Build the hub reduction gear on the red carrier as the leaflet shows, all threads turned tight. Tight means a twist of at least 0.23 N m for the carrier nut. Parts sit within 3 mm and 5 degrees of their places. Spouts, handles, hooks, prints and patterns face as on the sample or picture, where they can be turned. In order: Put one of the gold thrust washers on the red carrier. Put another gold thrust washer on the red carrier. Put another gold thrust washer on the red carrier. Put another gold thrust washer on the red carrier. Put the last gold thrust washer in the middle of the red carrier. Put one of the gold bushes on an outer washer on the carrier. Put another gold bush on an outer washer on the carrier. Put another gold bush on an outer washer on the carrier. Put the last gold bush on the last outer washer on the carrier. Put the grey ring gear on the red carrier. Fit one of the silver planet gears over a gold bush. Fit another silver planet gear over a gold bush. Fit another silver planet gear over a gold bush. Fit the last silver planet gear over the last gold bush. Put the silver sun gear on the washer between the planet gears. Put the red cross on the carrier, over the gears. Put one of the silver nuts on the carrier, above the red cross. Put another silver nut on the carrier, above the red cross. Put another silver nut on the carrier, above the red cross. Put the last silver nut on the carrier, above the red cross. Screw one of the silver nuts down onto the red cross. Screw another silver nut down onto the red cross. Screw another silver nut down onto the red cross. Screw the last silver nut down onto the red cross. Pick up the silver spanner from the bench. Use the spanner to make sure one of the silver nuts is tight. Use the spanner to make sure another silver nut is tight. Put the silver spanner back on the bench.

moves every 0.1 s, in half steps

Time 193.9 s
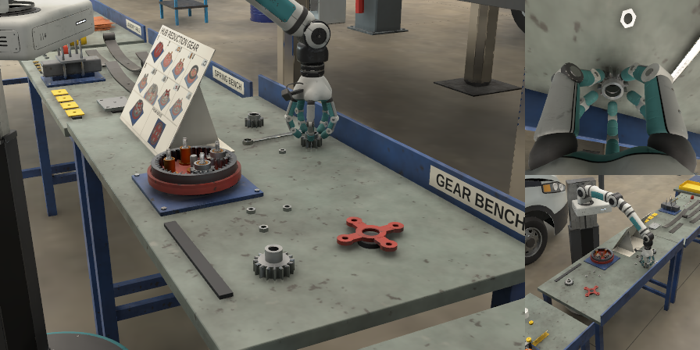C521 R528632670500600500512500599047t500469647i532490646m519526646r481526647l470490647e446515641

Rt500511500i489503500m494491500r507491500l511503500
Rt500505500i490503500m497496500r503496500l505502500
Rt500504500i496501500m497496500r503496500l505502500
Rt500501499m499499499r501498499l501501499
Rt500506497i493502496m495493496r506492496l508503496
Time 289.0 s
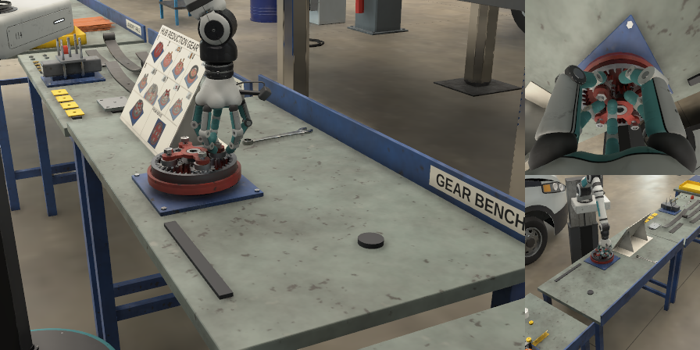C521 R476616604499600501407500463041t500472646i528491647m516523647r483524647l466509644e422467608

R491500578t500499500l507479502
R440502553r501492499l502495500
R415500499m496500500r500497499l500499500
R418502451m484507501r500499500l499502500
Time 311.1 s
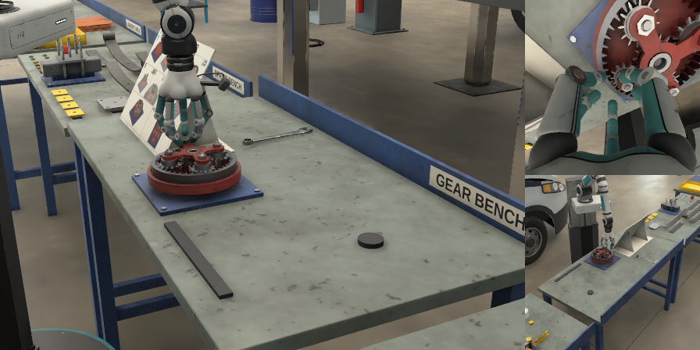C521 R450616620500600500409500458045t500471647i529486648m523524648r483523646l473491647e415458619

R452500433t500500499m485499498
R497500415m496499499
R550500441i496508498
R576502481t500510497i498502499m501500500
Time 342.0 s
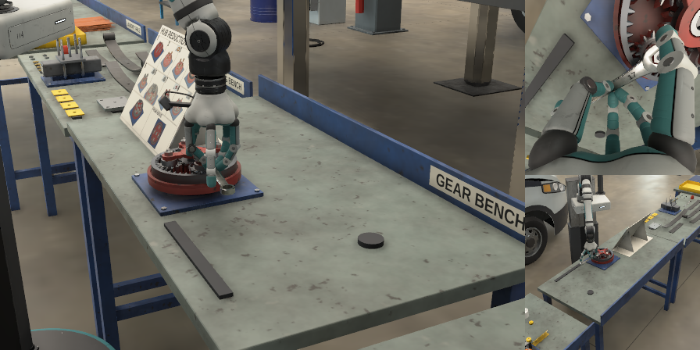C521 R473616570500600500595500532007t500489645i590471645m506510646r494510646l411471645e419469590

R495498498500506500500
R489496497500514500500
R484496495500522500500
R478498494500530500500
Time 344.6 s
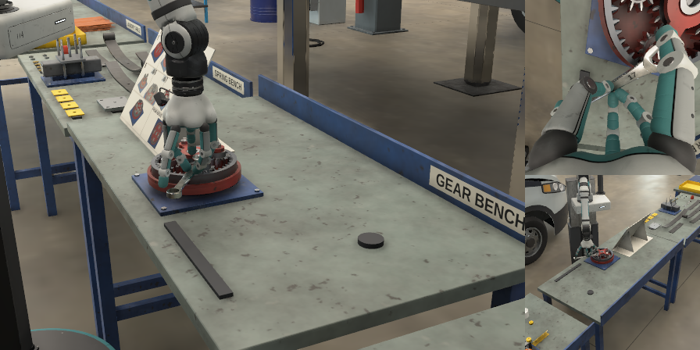C521 R462616567500600500598500479007t500490645i590471645m506511646r494510646l411471645e415465587

R499492473
R499488482
R497480495
R489468504
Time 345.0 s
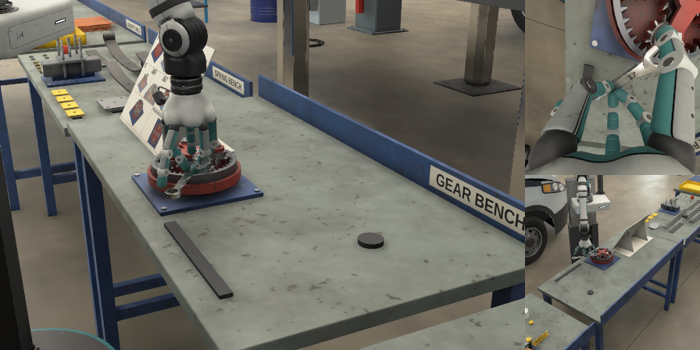C521 R462614563501600500598500479007t500490645i590471645m506511646r494510646l411471645e413464586

R477458508
R463468511
R451484515500498500500
R445502516
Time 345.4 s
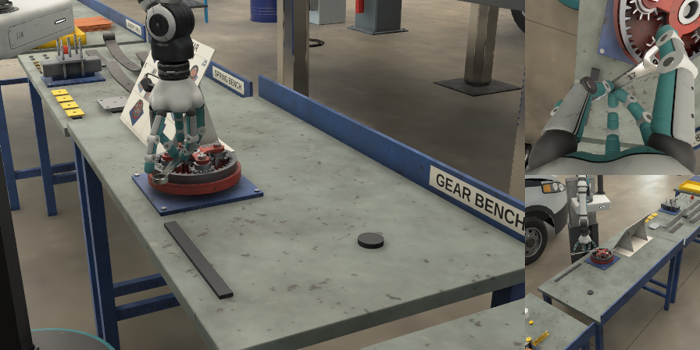C521 R457608565501600500598499479007t500490645i590471645m506511646r494510646l411471645e408457588

R445512516501498502500
R453522514
R463528511
R475526509
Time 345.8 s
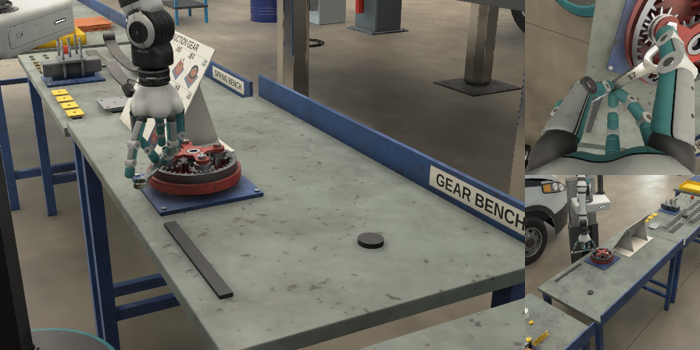C521 R446611569500600500598500480007t500490645i590471645m506511646r494510646l411471645e407457587

R489518504
R496508500
hold
hold
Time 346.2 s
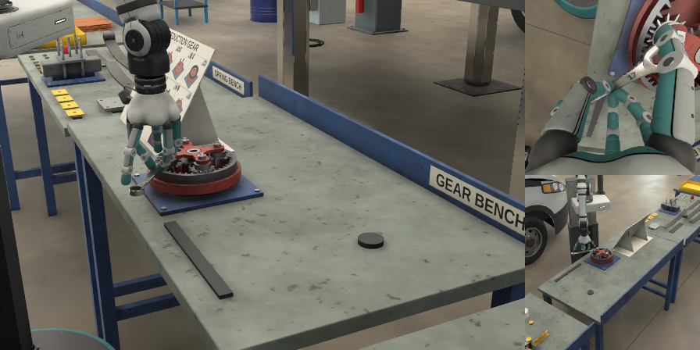C521 R444615569500600500598500480007t500490645i590471645m506511646r494510646l411471645e408458587

hold
R499498503
R497500506
R496502509497500499500
R497502511
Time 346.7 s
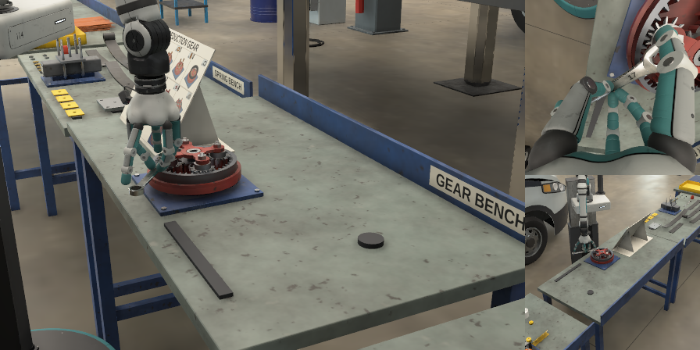C521 R444615570500600500598500480007t500490645i590471645m506511646r494510646l411471645e409458587

R498500513
R497498511
R499498510502498499500
R499498510
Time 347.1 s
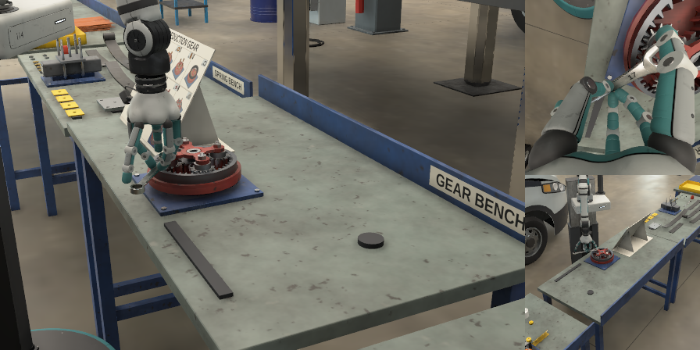C521 R444616573500600500598500481007t500490645i590471645m506511646r494510646l411471645e409458589

R500498512500498500500
R500498512500498500500
R499498510500498500500
hold
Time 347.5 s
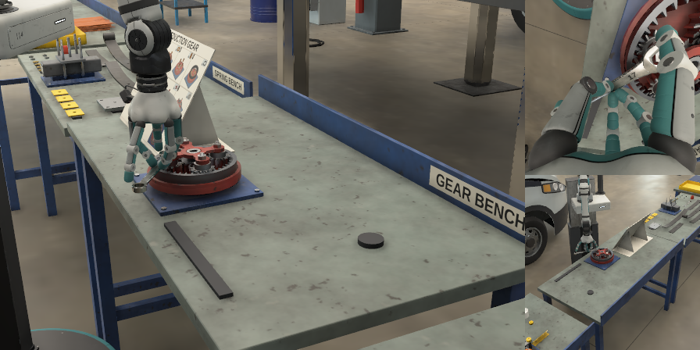C521 R444616575500600500598500482007t500490645i590471645m506511646r494510646l411471645e410458590

hold
hold
R496498502500504500500
R492498502500508500500
R486498503500516500500
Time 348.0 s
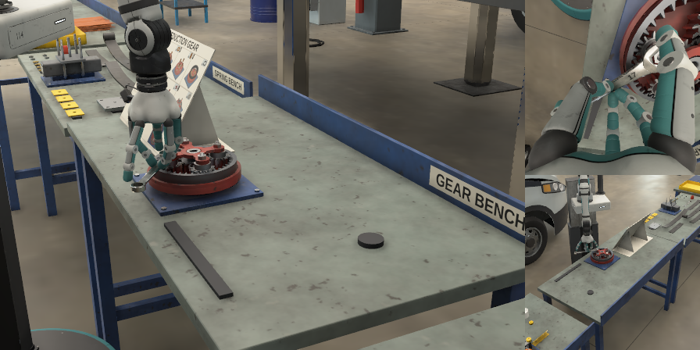C521 R444616576500600499598500480007t500490645i590471645m506511646r494510646l411471645e410458590

R480498502500526500500
R477496504500532500500
R475496505500534500500
R474498507500534500500
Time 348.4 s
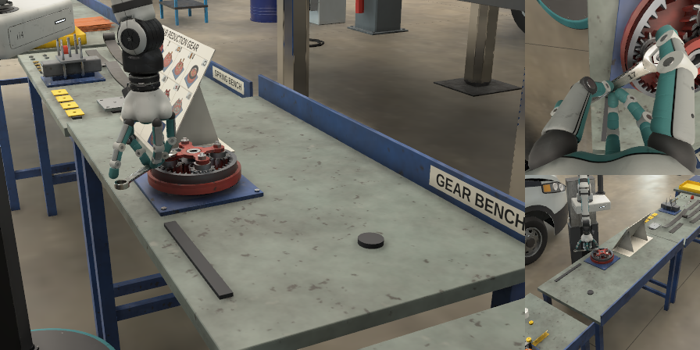C521 R439616577500600499591500459007t500490645i590471645m506510646r494510646l411471645e408457590

R475498509502532499500
R477498508502528499500
R482498508500526500500
R483498507500520500500
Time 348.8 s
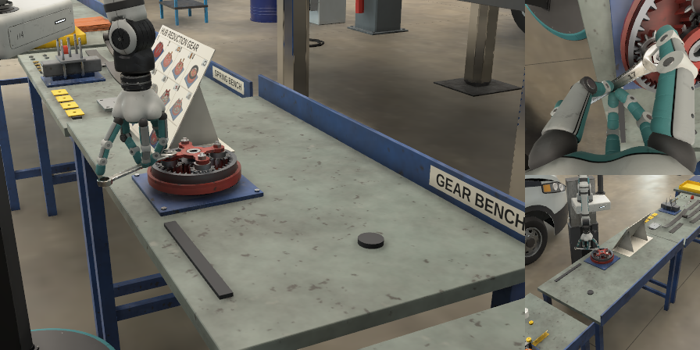C521 R436616579500600500580499440007t500490645i590471645m506510646r494511646l411471645e407456591

R487498505500516500500
R489498504500510500500
R492498502501506502500
R494498501
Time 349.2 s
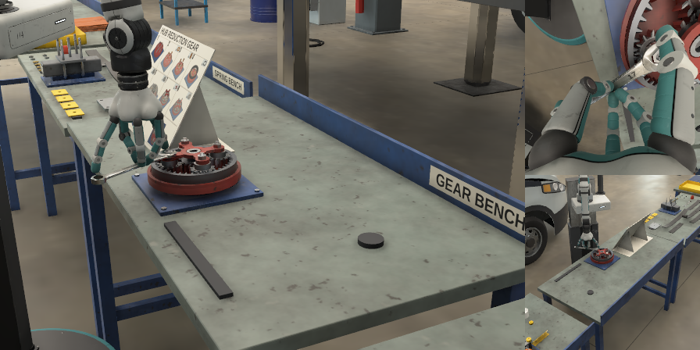C521 R434616579501600499575499434007t500490645i590471645m506511646r494511646l411471645e407455591

hold
hold
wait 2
R492498502500504500500
R489498506500508500500
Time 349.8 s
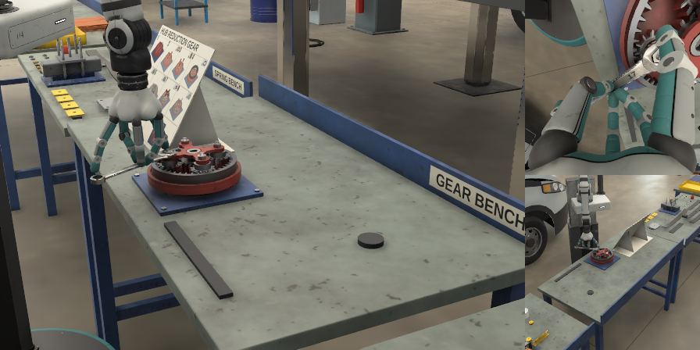C521 R434616580501600499573499432007t500490645i590471645m506510646r494511646l411471645e407455591

R488498507500514500500
R486498508501516502500
R487498509501516502500
R487498509501514502500
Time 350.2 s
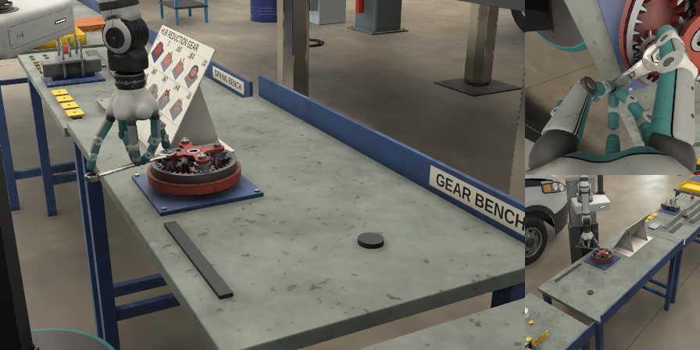C521 R432616581501600499565499424007t500490645i590471645m506510646r494511646l411471645e407455592

R489498506500510500500
R491498505500506500500
hold
R493498504
hold
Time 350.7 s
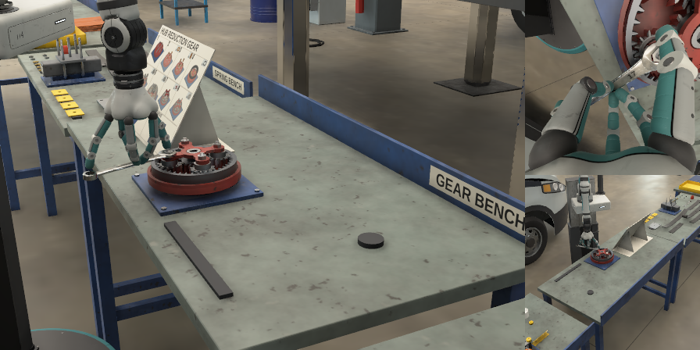C521 R432616582501600499562498421007t500490645i590471645m506511647r495511646l411471645e407455592

hold
hold
R501498497501488502500
R504498491501480502500
R501498490501486502500
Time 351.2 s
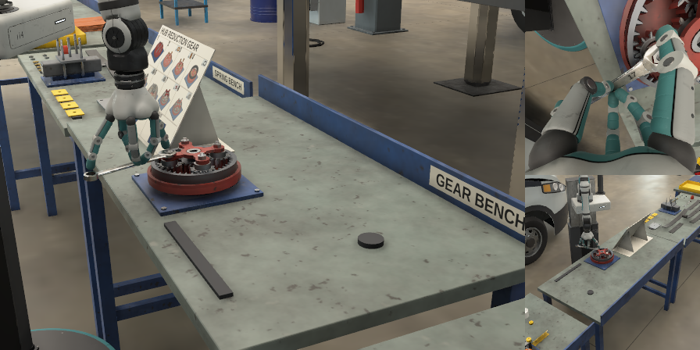C521 R432616581500600499567499426007t500490645i590471645m506511646r494510646l411471645e407455592

R498498492
R492498490
R491496487
R488494482502502499500
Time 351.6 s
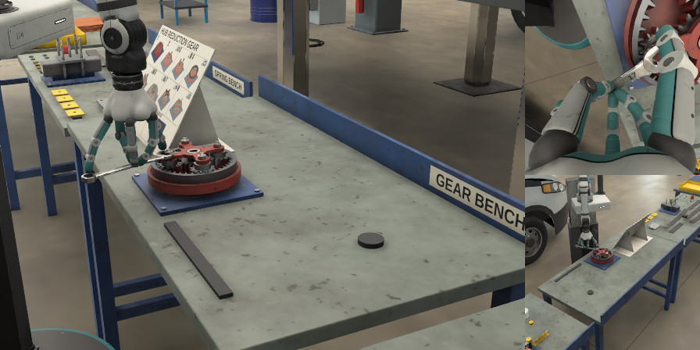C521 R431616579500600499569500427007t500490645i590471645m506511646r494510646l411471645e406455590

R484492479
R488486486
R494478497
R498468513498504501500
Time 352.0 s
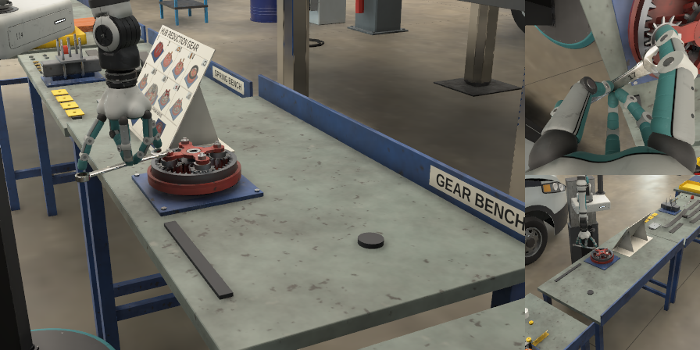C521 R429613576500600500568500427007t500490645i590471645m506511646r494510646l411471645e403453589

R499462523498508501500
R501470536500514500500
R498482547500520500500
R500494550500522500500
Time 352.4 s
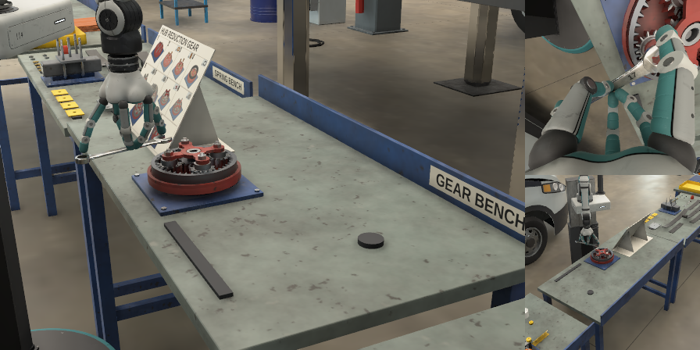C521 R429608582500600500562500422007t500490645i590471645m506511646r494510646l411471645e400448596

R500502550500522500500
R500510550502520499500
R499514548502520499500
R499520544500516500500
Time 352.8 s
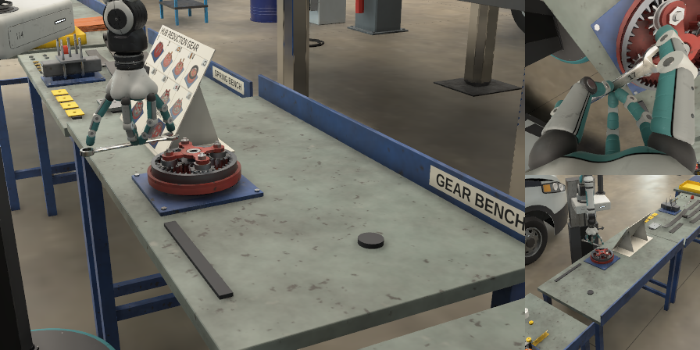C521 R430609594500600499547500412007t500490645i590471645m506511646r494510646l411471645e403449602

R499524539500510500500
R500522525
R499518510
hold
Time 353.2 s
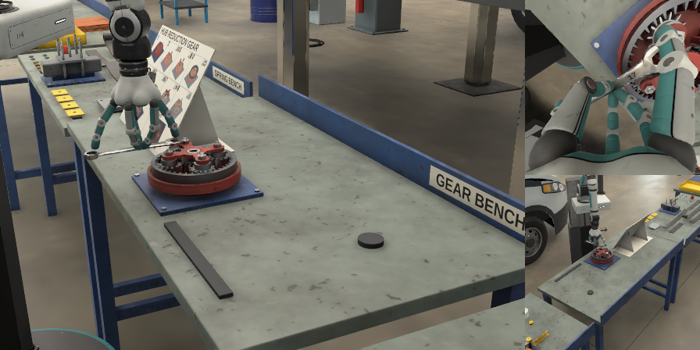C521 R431614600500600499543499410007t500490645i590471645m506511646r494510646l411471645e408453605

R497502499
hold
hold
hold
R501498502502502499500
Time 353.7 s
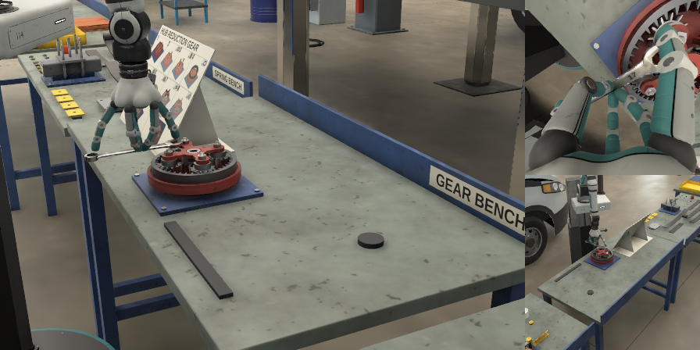C521 R431615601500600499543499410007t500490645i590471645m506511646r494510646l411471645e409453605

R503500505502504499500
R504502507
R506502506
R507500508
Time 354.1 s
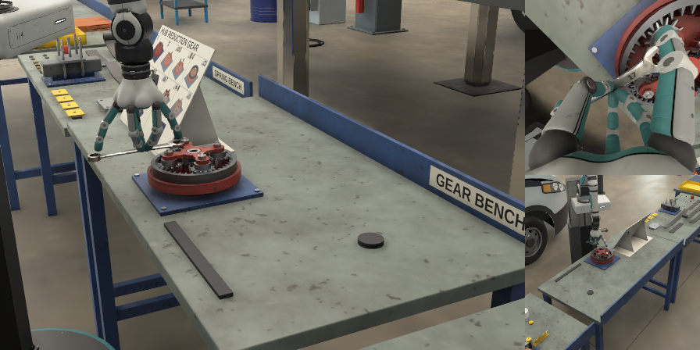C521 R432616602500600500542500409007t500490645i590471645m506511646r494510646l411471645e410454606

R507498508
R507498505
R508498502500498500500
R509498504500496500500
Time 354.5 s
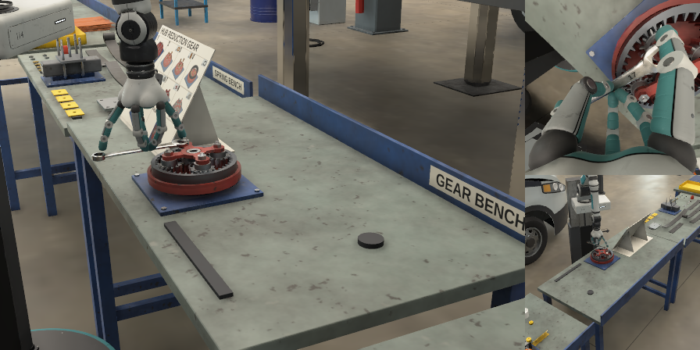C521 R434616603500600500542500409007t500490645i590471645m506511646r494510646l411471645e410454607

R507498505
R499498498
R490498494
hold
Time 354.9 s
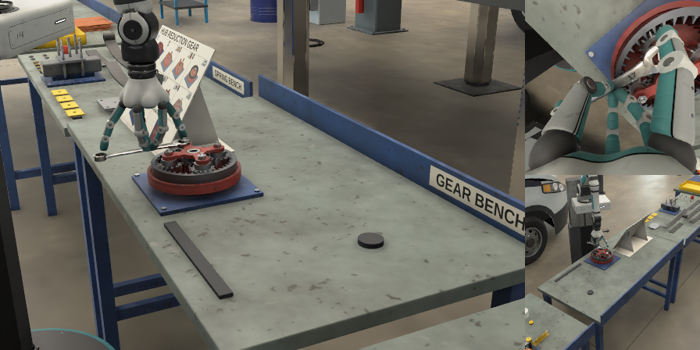C521 R434616604500600500543500410007t500490645i590471645m505511646r494510646l411471645e410454607

hold
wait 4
R500498500
R504498503
R505498504
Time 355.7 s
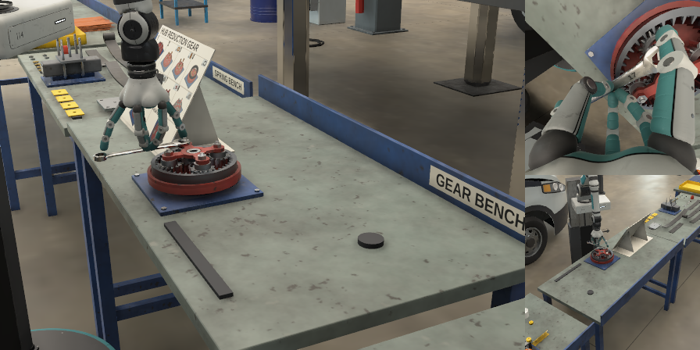C521 R434616604500600500543500410007t500490645i590471645m506511646r494510646l411471645e410454607

R504498503502498499500
hold
R499498498500500500500
hold
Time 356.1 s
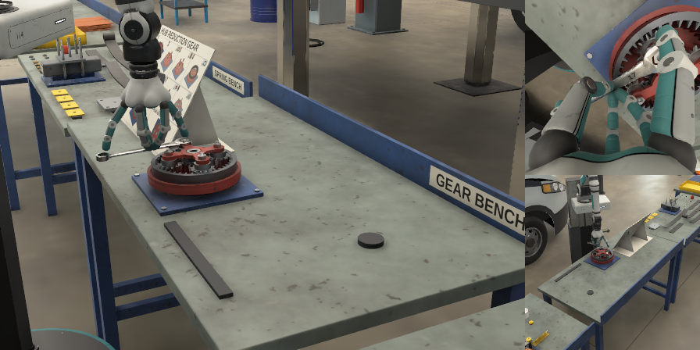C521 R435616604500600500544500410007t500490645i590471645m506511646r494510646l411471645e411454607

hold
R496498502500506500500
R494498506500512500500
R491498512500520500500
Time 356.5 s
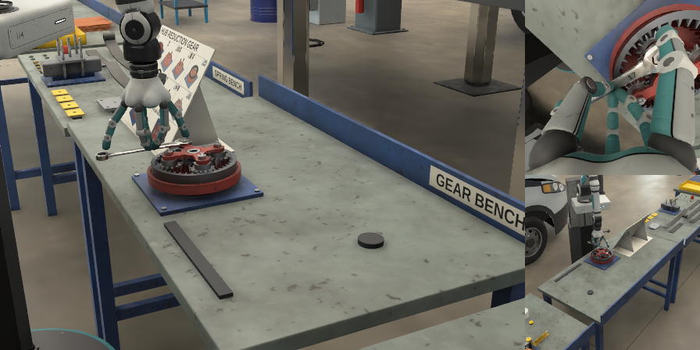C521 R435616605500600500540500408007t500490645i590471645m506511646r494510646l411471645e411454608

R488496516500526500500
R488496520500530500500
R490498519502530499500
R491498516502524499500
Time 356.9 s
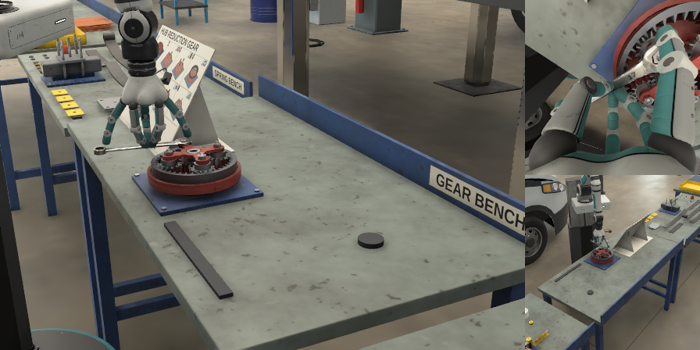C521 R434616609501600500520500402007t500490645i590471645m506511646r494511646l411471645e410454610

R493498513500518500500
R494496510501512502500
R495496507501508502500
hold
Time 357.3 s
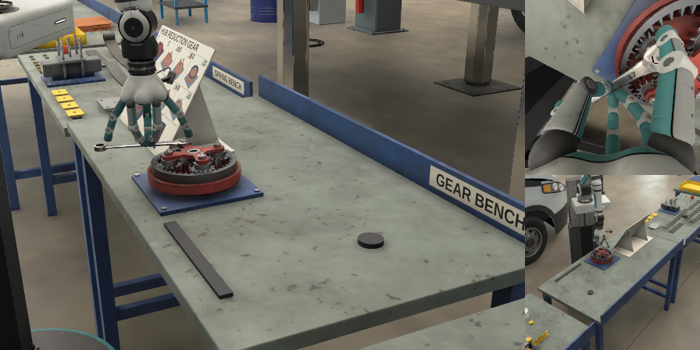C521 R433616611500600500510500401007t500490645i590471645m506511646r494511646l411471645e410454612

R496498502
hold
hold
hold
R497498495502492499500
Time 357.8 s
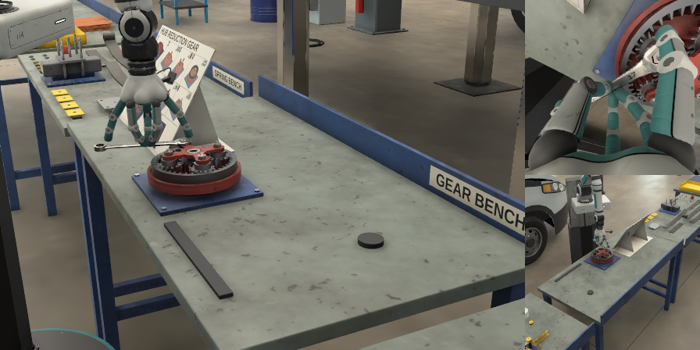C521 R433616611500600500509500400007t500490645i590471645m506511646r494511646l411471645e410454612

R499498489502484499500
R497498490500488500500
R493496492
R487496493
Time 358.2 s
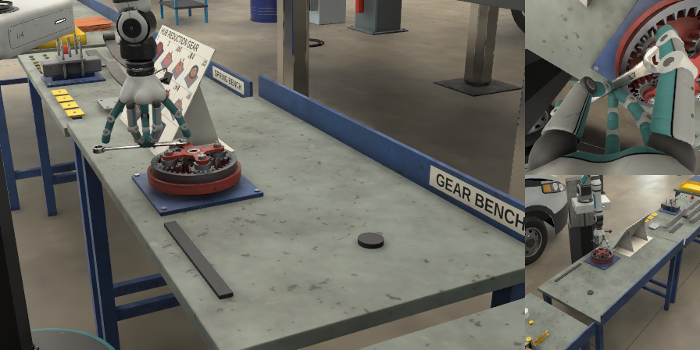C521 R432616609500600500517500401007t500490645i590471645m506511646r494510646l411471645e410454611

R483496494
R477494492500502500500
R475492488
R484486491
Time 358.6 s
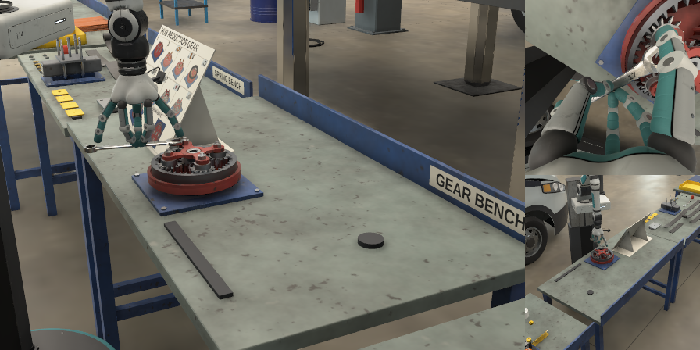C521 R428615608500600500516500401007t500490645i590471645m506511646r494510646l411471645e409452610

R494476497
R508460502
R519448506500498500500
R534452511500496500500
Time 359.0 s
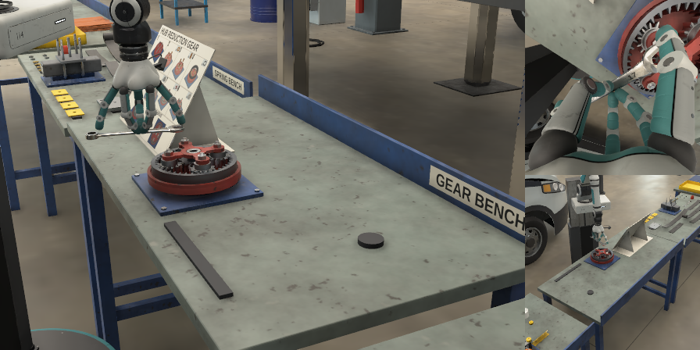C521 R430608608500600500516500401007t500490645i590471645m506511646r494510646l411471645e402447611

R545462516500496500500
R555476518500496500500
R558488518500496500500
R561498519502494499500
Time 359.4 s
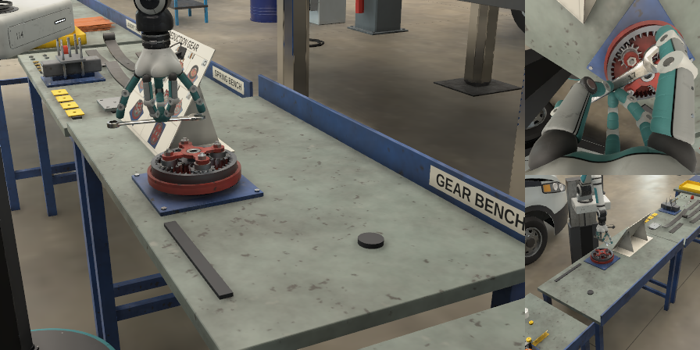C521 R443602613500600500520500402007t500490645i590471645m506511646r494510646l411471645e401446614

R561502519502494499500
R561504519500496500500
R559504520500496500500
R559504520502494499500
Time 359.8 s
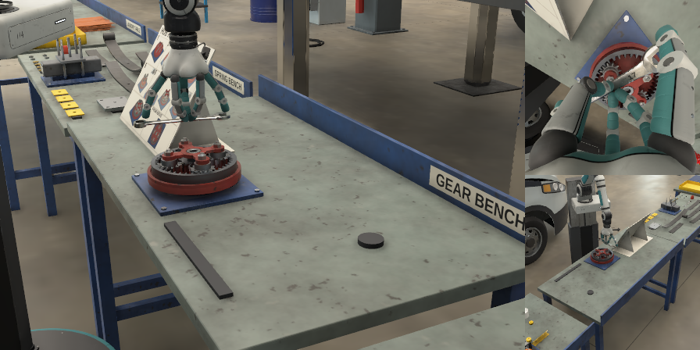C521 R455603617500600500523500403007t500490645i590471645m506511646r494510646l411471645e407451616

R559504520502494499500
R559506520502494499500
R559506520499494498500
R557504521499494498500
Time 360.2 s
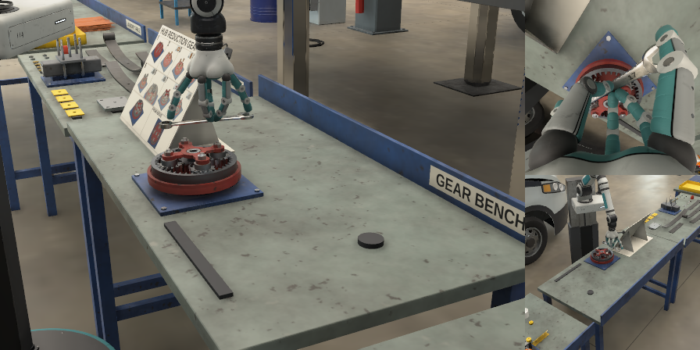C521 R470605622500600500528500404007t500490645i590471645m506511646r494510646l411471645e413457618

R556504524500494500500
R557506526502494499500
R557506528501494497500
R554506532501494497500
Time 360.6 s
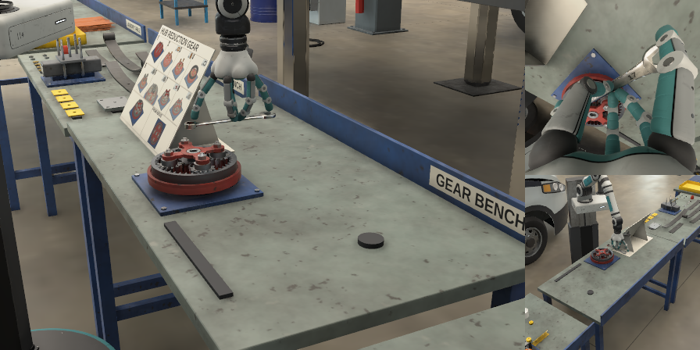C521 R483607628500600500532500405007t500490645i590471645m506511646r494510646l411471645e419463621

R551506534500494500500
R548506538500494500500
R547506540
R545506544502496499500
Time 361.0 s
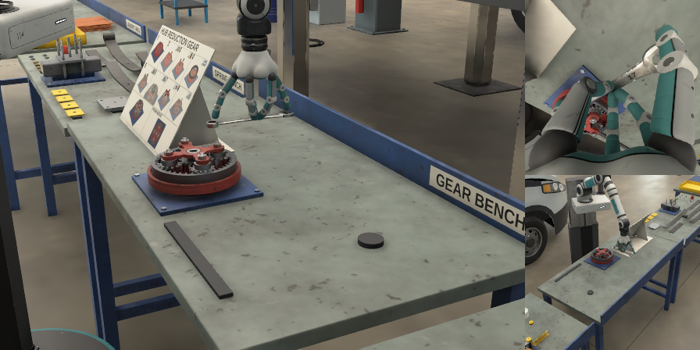C521 R494609636500600500536500407007t500490645i590471645m506511646r494510646l411471645e424471626

R541508546502494499500
R534508550499494498500
R532508553499494498500
R526506556502494499500
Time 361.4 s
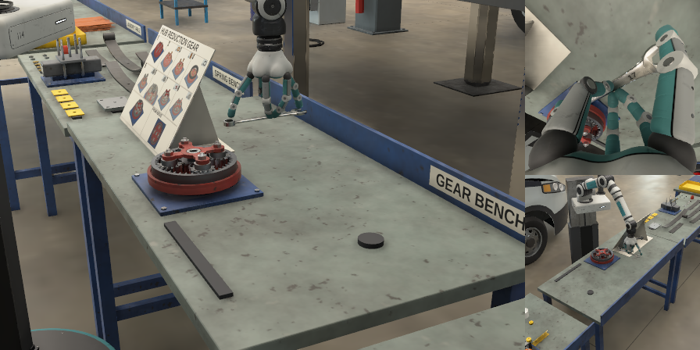C521 R503611648500600500540500408007t500490645i590471645m506511646r494510646l411471645e428479631

R521508559502494499500
R517508559502494499500
R511508562500494500500
R509506561500494500500
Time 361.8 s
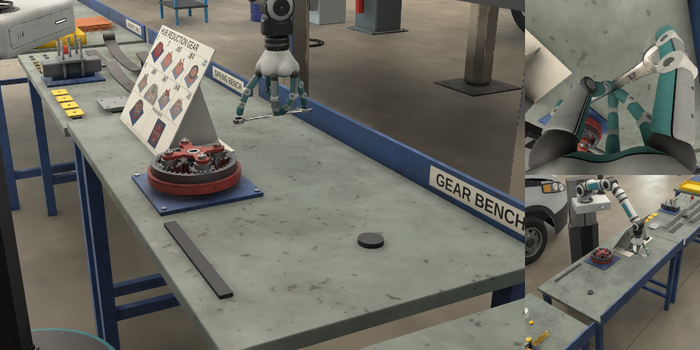C521 R506614661500600500544500410007t500490645i590471645m506511646r494510646l411471645e430486638

R505506563
R504508562502496499500
R506512561502494499500
R506516561501494497500
